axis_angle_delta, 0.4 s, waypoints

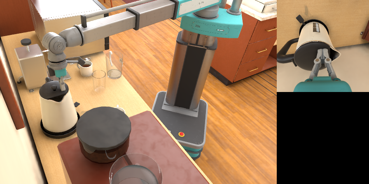R 854 -517 231, 12 9 -99, 71 69 15, 0. Camera 1533 -55 908, -74 -15 -66, -26 96 6

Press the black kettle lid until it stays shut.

position: -0.4 0.0 1.1; rotation: 0.74 -0.67 0.01 14.6
